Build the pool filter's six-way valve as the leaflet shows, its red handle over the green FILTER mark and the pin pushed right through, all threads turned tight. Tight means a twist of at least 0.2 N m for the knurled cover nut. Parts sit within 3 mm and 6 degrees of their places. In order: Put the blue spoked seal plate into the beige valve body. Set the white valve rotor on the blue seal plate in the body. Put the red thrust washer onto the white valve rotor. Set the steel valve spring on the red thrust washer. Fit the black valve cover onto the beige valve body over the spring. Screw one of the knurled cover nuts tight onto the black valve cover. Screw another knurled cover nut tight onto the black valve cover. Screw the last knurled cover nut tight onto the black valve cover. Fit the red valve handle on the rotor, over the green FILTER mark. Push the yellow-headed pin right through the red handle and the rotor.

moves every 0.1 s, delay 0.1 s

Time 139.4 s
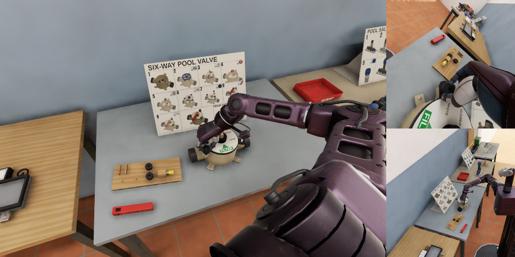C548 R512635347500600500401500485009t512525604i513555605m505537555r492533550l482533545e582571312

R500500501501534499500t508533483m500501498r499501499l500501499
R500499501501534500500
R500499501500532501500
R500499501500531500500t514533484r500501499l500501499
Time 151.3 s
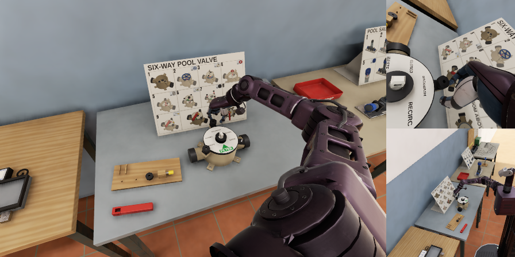C549 R521635383500600500408500540017t512518604i512559605m505537562r492534556l482533550e572578317

R489499482
R489499479500500501500t506505500
R497499480t510509500
R517499484t510513500
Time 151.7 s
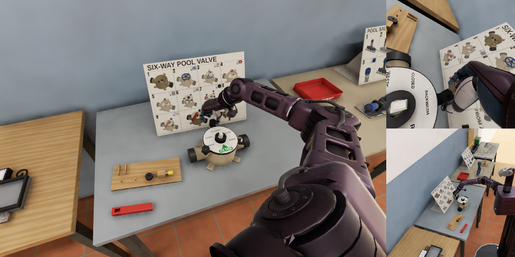C549 R515635378501600500408501540027t506509604i512560605m505537562r492534556l482533550e573577316

R527500495t504507499
R519500508t500501500
R510500515t498498500
R511500519
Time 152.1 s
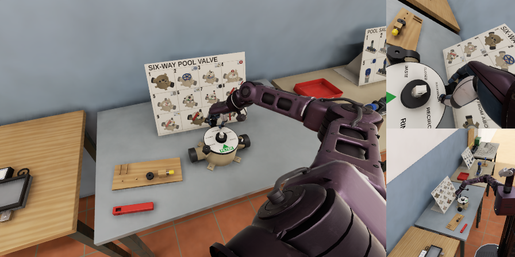C548 R523634376500600500408500539017t515521604i514565606m505537562r492534556l482533550e579573315

R502501518i499491499
R481500514i500489499
R470499504i500496499
R479499491i500500501
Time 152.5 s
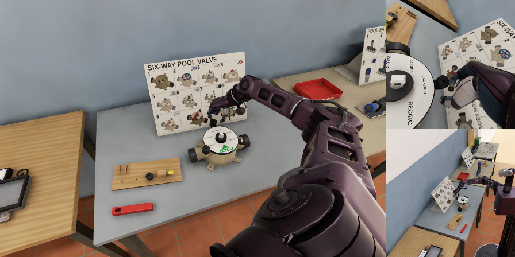C549 R522635383500600500408500540017t513519604i512560605m505537562r492534556l482533550e572578317

R488499482i500502500
R488499479
R497499480t510509500
R517499484t510513500
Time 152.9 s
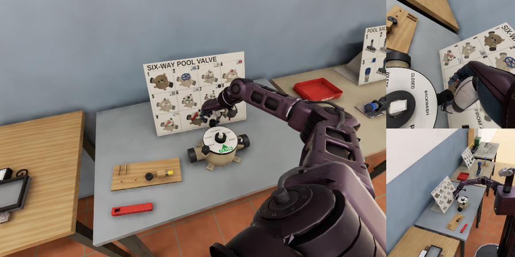C549 R515635378501600500408500540027t506508604i513560605m505537562r492534556l482533550e573577316

R527500494t504508500
R519500507t500501500
R510500515t498498500
R511500520i499496500
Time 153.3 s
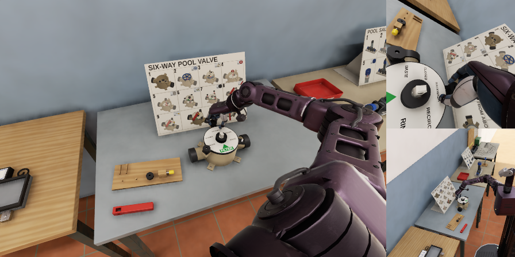C548 R523634376500600500408500539017t515521604i514564605m505537562r492534556l482533550e579573315

R502501518t498498500i499491500
R481500514i500489500
R470499504i500496500
R479499491i500500499
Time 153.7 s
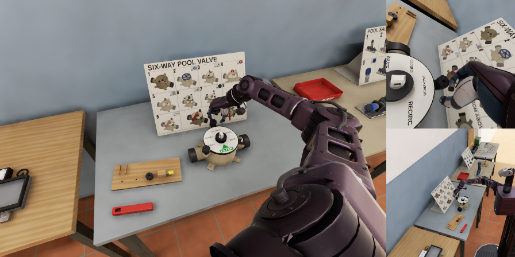C549 R521635383500600500408500540018t513518604i513560606m505537562r492534556l482533550e572578317

R489499482i500502500
R489499479t507505500
R497499480t510509500
R517499484t510513500
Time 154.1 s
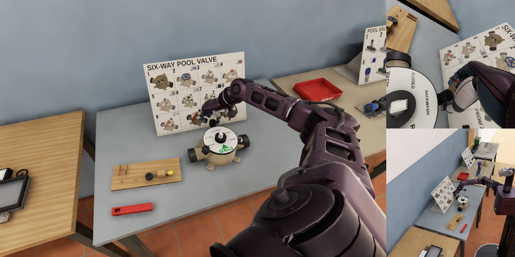C549 R515635378501600500408500540027t506509604i513560605m505537562r492534556l482533550e573578316

R527500494t504507500
R519500507t500501500e502495500
R510500516t498498500
R511500520
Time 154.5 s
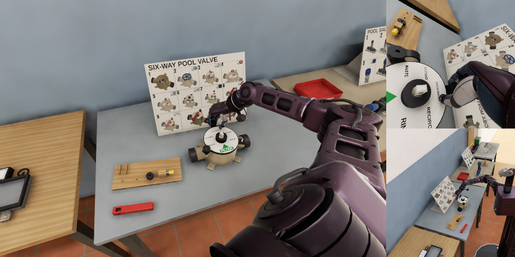C548 R523635376500600500408500539017t515520604i514564606m505537562r492534556l482533550e579573315

R502501518t498498500i499491499
R480500513t499499500i499489498
R471499503i499496499
R480498491i499500500
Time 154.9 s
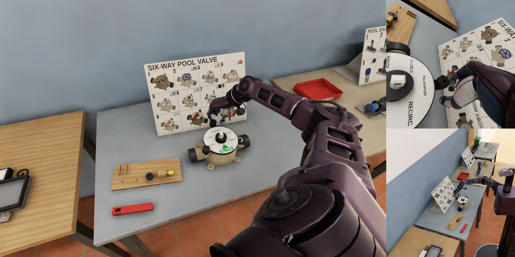C549 R521635383500600500408500540018t513518604i513560605m505537562r492534556l482533550e572578317

R488499483i500502501
R488500479t506506500
R497499480t509510500
R517499484t509513500
